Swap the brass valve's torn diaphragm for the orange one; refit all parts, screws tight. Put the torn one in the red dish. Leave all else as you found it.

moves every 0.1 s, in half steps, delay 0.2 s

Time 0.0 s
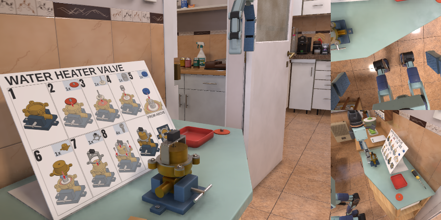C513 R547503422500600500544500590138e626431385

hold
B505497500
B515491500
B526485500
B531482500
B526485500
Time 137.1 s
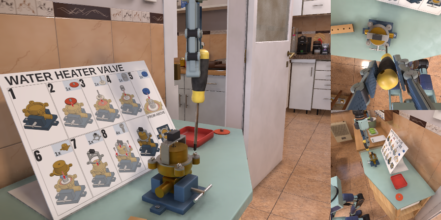C513 R515506389500600500528500596033e603434397

R499500502499618502500
R499500502499618502500
R502500501500618500500
R502500501500616500500
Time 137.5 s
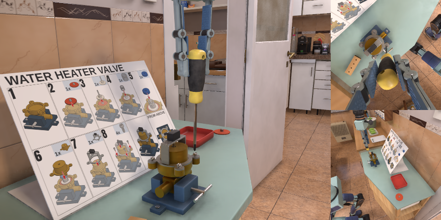C513 R515506390499600500593501537033e603434395

R501500503500608500500
R502498501500566500500
R500498500500522500500
R500500500500504500500
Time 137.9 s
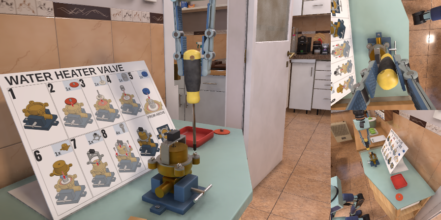C513 R515506390500600500590500457033e603434394

hold
R500500500500506500500
R500502500500538500500
R502506501500566500500
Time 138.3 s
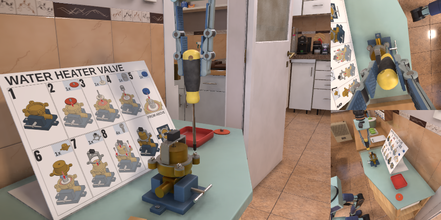C513 R515507390500600500588500453033e603434394

R502512501500542500500
R500512500500498500500
R498508499500448500500
R498506499500408500500
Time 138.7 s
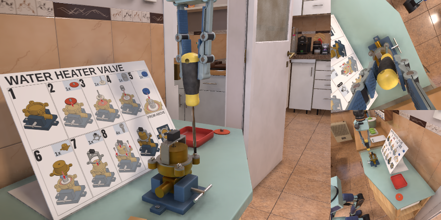C513 R516508390500600500571500429033e603434393

R498506499500392500500
R498506499500390500500e496502514
R496506498500388500500
R498506499498388499500
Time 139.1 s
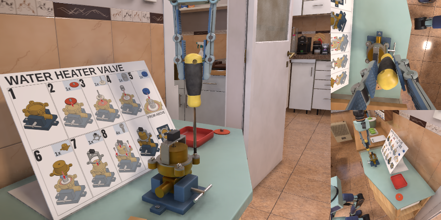C513 R515508390500600500599500488033e603434394

R498506499500390500500
R499506497500390500500
R499506497500390500500
R500506500500388500500
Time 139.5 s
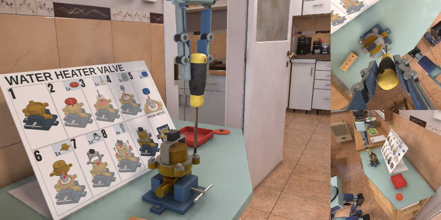C513 R515508389500600500575500566033e603434396

R501506498500388500500
R501506498501388498500
R500506500501388498500
R502506501500388500500
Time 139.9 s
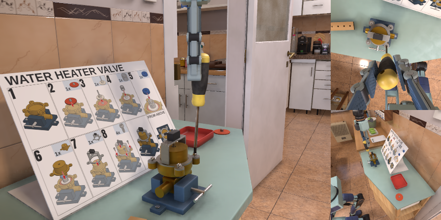C513 R516508389499600500501500600033e603434397

R502506501500390500500
R502506501500388500500
R499506502501390498500
R501506503500390500500
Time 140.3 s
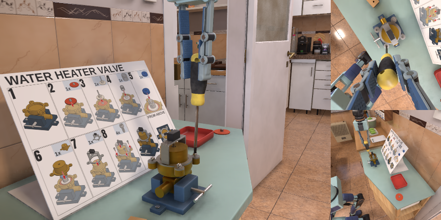C513 R516508389500600500426500567033e603434399

R501506503500390500500
R501506503500388500500
R499506502500388500500e496504518
R499506502500398500500
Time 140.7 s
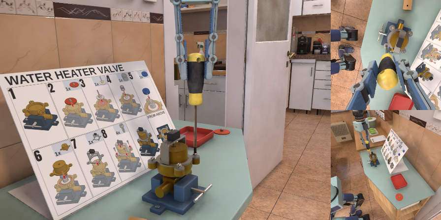C513 R516508389500600500401500490033e603434400

R499506502500434500500
R500506500500476500500
hold
hold
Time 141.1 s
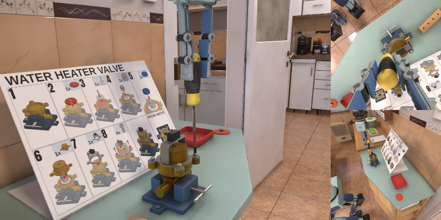C513 R516508390500600500423500436033e603435403

R500504500500492500506
R500500500500484500500
R500496500500478500500
R500494500500478500500
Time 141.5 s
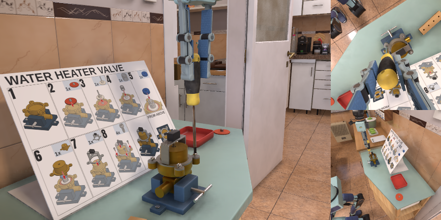C513 R516508390500600500426500433033e603435403

R500490500500482500500
R501488503500488500500
R508492517507504499500
R517502531514520498500
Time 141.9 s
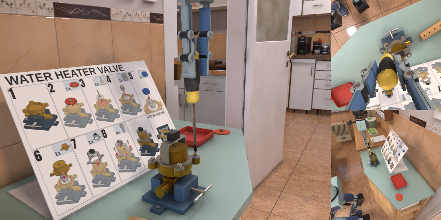C513 R516507390500600500437500423033e603435403

R529516552521534496500
R538526572528544497500
R543534582530546500500
R544540585530544502500
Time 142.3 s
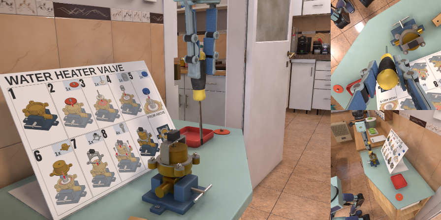C513 R521509399503599512424510436033e605434402

R543542587529542504500
R544544589528540506500
R542544584527538508500
R543548582529538508500
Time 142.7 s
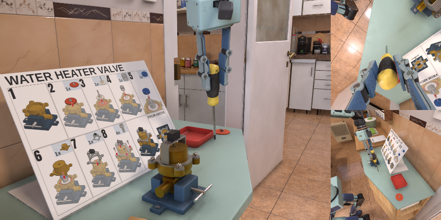C513 R530518418508594532407518469033e610432399

R539552580530536511500
R539554576529536513500
R532550562528532515500
R524548550527528514500
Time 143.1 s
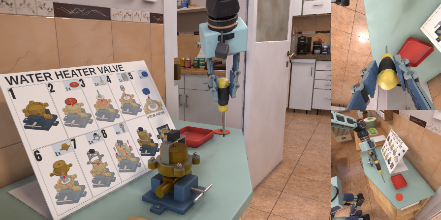C513 R539529436512586549401514501033e611432399

R518546534521524512500
R511544516516518509500
R500542491511508505500
R490542467
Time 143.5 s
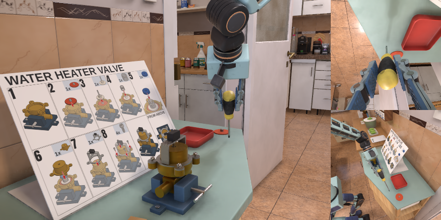C513 R545540446516578560403502522033e606434402

R487556455500500500500
R487568450500500500500e438528523
R489572456503500499500
R492570468
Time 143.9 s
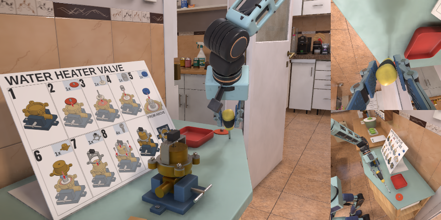C513 R543551439516576564403500524034e597437405

R495564476
R496552485
R498540490500500500500
R498530495
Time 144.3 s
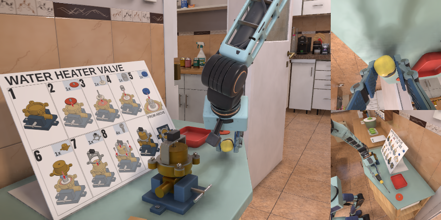C513 R541565432517574565403500525034e582445408

R499516497
hold
hold
R499510497497500501540
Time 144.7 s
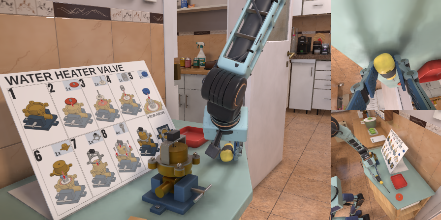C513 R541569432517573566403500525033e577448408

hold
hold
R499510497
hold
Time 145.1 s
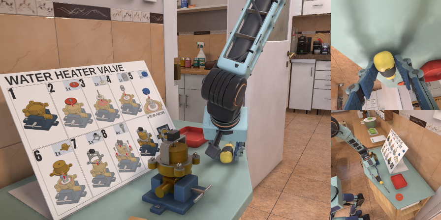C513 R541569432517573566403500525049e577448408

hold
R499492497495500502497
R496470494491502505500
R486450483485506509500
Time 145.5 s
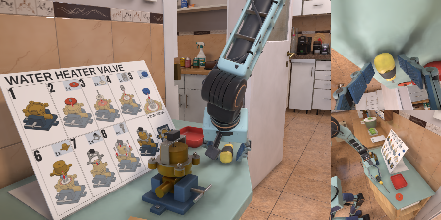C513 R541570431517574565403500525070e577448409

R468442459477510512500
R453440444472512514500
R445440436472512514500
R441442430472512514500
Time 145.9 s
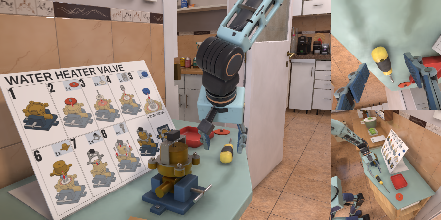C513 R536559425514583554405496530071e586442407

R440444428475512513500
R441444430475512511500
R441444430474512510500
R442448433474512510500e489508510
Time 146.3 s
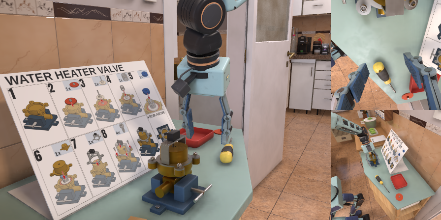C513 R523546410509593535408494540071e591439406

R449456438476512509500e485510513
R454462447477510507500
R461468454480508506500
R468478464482508507500
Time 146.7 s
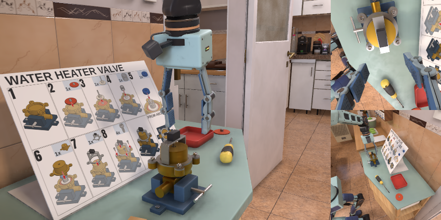C513 R511535395504599516413496549071e589441408

R477490472482510507500
R488498484485508504500
hold
hold
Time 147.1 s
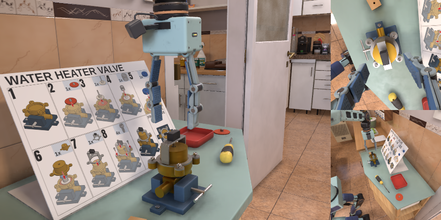C513 R505531388501600502417500555071e587442409

hold
R500518500
R500538500500498500500
R500548500
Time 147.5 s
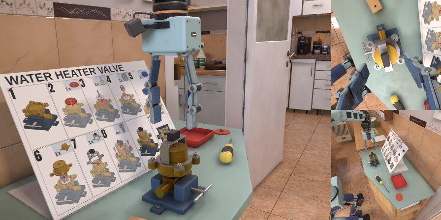C513 R505531387500600500417500556071e587442410

R500548500
R501544498
R501536498
R502528501
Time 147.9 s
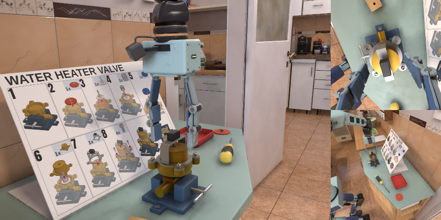C513 R505541387500600500416500555071e585444411

R499520502
R500510500
hold
R500500500
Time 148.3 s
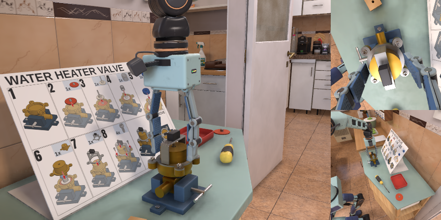C513 R505547387500600500416500555071e583445412

hold
R500500500500500500460
R500500500500500500460
R500500500500500500460
R500500500500500500460
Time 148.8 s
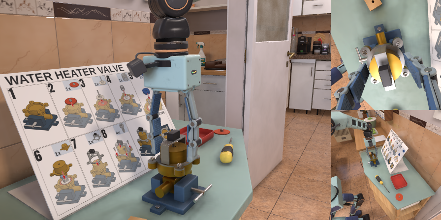C513 R505547387500600500416500555069e583445412

R500500500499500502460
R500500500499500502490
R500498500500500500490
R500490500500500500490
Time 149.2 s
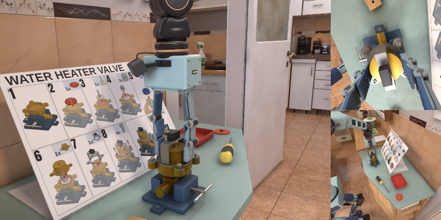C513 R505547387500600500416500555055e583445412

R500482500
R500484500
hold
R500494500
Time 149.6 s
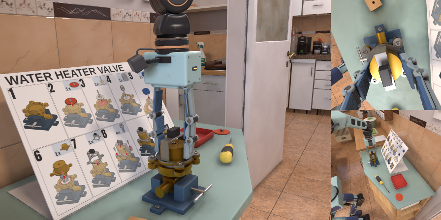C513 R505545387500600500416500555055e584445411

hold
R500494500
R500482500
R500464500
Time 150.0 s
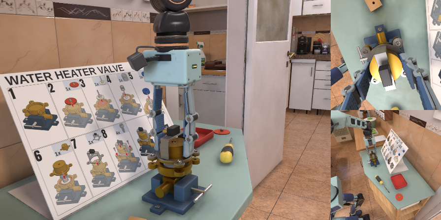C513 R505545387500600500416500555055e584444411

R502444501
R506434507
R522444529
R540464557
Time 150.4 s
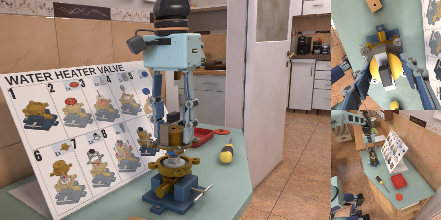C513 R505536387500600500416500555055e586443410

R551488573
R550506575
R548528569
R543546561
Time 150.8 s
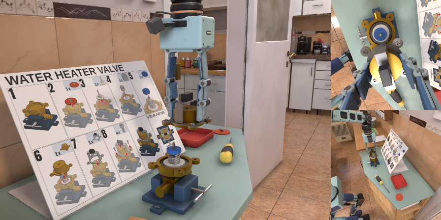C513 R514530400499600499416500555055e597438410

R532564547
R521576531e490510528
R513582519
R507576510
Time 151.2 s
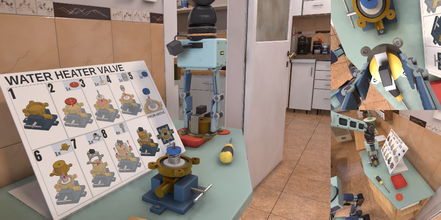C513 R522543412500600499416500555055e602436411

R503564503
R502554501
R502542501
R500532500
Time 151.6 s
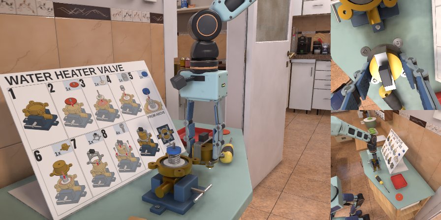C513 R523559414500600500416500555055e597440418

R500520500
R502512501
hold
hold
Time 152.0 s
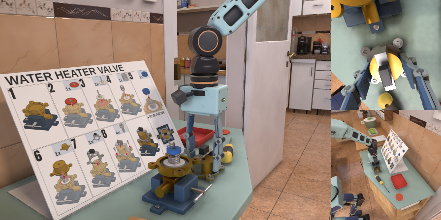C513 R523566414500600500416500555055e593443420

R500502500500500500516
hold
hold
hold
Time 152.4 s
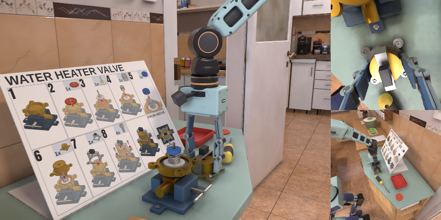C513 R523567414500600500416500555063e593443420

R500486500
R500464500
R492442488
R478430466
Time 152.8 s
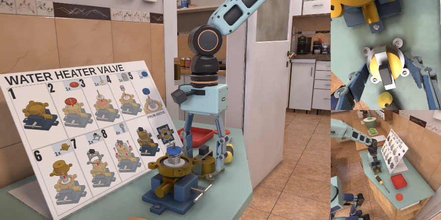C513 R523564414500600500416500555071e593442420

R462424446
R456428437
R453434433
R455440434
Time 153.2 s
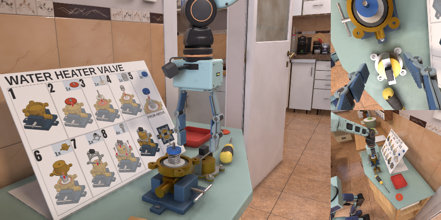C513 R518549406499600500416500555071e596439415

R460448443
R466458452
R475470463
R480484471
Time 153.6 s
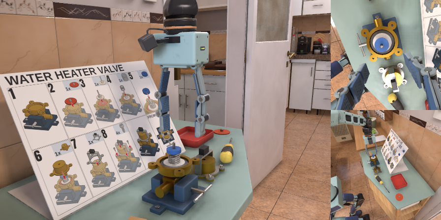C513 R508536393500600500416500555071e591440411

R486494483
R494500493
hold
hold
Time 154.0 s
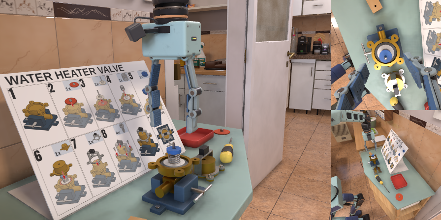C513 R505533387500600500416500555071e587442409

hold
R500516500500500500460
R500532500502500501460
R500538500502500501460
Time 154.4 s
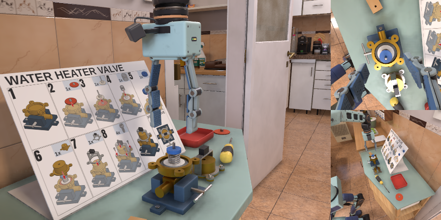C513 R505533387500600500416500555071e587442409

R500532500500500500462
R500526500
R500520500
hold
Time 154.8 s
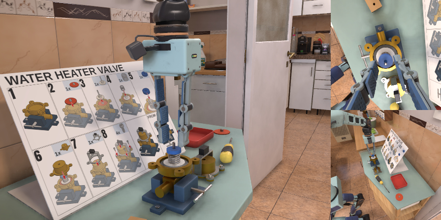C513 R505541387500600500416500555026e585443410

R500502500
hold
hold
R500500500500500500478
hold
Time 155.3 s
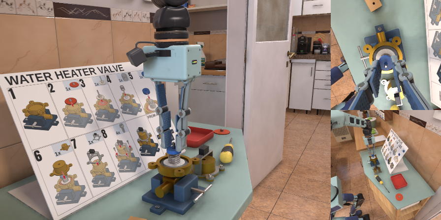C513 R505543387500600500416500555022e584444410

hold
hold
hold
hold
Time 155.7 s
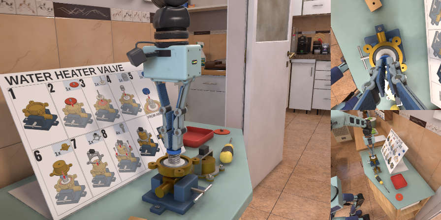C513 R505543387500600500416500555005e584444410

R500490500
R500476500e507498505
R492470488
R476476465
